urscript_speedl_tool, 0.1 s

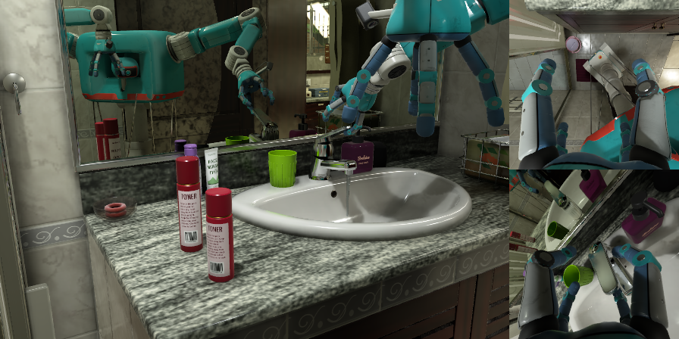R 215 157 1147, -36 66 66, 31 75 -58, 73, tips 0 -42 123, 42 0 123, 0 45 124, -41 0 124. L 174 65 480, 0 100 0, 27 0 96, 126, tips 0 73 123, 73 0 123, 0 -73 123, -73 0 123. Camera 1315, 0 25 97, 100 1 0

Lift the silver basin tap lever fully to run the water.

speedl(in_tool([-0.005, -0.049, -0.012, 0.00, 0.00, 0.00]), a=5) # right
rq_move(137) # right
set_thumb([0.000, 0.000, 0.000]) # right
set_index([0.000, 0.000, 0.000]) # right
set_middle([0.000, 0.000, 0.000]) # right
set_ring([0.000, 0.000, 0.000]) # right
speedl(in_tool([0.000, 0.000, 0.000, 0.00, 0.00, 0.00]), a=5) # left
rq_move(0) # left
set_thumb([0.000, 0.000, 0.000]) # left
set_index([0.000, 0.000, 0.000]) # left
set_middle([0.000, 0.000, 0.000]) # left
set_ring([0.000, 0.000, 0.000]) # left
